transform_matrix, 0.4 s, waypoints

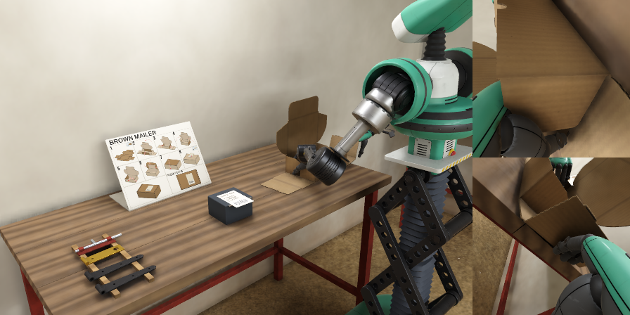R 494 -313 855, 27 30 -91, 12 93 34, 96, tips 15 -15 122, 21 109 122, 3 107 124, -13 110 120, -28 107 100. L 504 81 872, 68 5 -73, -12 99 -4, 0, tips 18 -34 125, 24 -46 124, 5 -49 123, -12 -51 120, -27 -48 109. Base. Camera -637 1364 1559, 72 -60 -34, -64 -76 -3
right matrix: -0.955 0.120 0.272 0.494 0.203 0.932 0.300 -0.313 -0.218 0.342 -0.914 0.855; gripper: 0.096; thumb: 0.015 -0.015 0.122; index: 0.021 0.109 0.122; middle: 0.003 0.107 0.124; ring: -0.013 0.110 0.120; little: -0.028 0.107 0.100
left matrix: -0.724 -0.117 0.680 0.504 -0.110 0.992 0.055 0.081 -0.681 -0.035 -0.731 0.872; gripper: 0.000; thumb: 0.018 -0.034 0.125; index: 0.024 -0.046 0.124; middle: 0.005 -0.049 0.123; ring: -0.012 -0.051 0.120; little: -0.027 -0.048 0.109
base: 0.000 0.000 0.000

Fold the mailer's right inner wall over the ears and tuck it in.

right matrix: -0.932 0.047 0.359 0.493 0.179 0.922 0.344 -0.290 -0.315 0.385 -0.867 0.891; index: 0.021 0.110 0.122; middle: 0.004 0.112 0.123
left matrix: -0.721 -0.116 0.684 0.504 -0.096 0.993 0.067 0.087 -0.687 -0.017 -0.727 0.853; thumb: 0.018 -0.058 0.115; index: 0.020 -0.037 0.120; middle: 0.005 -0.048 0.122
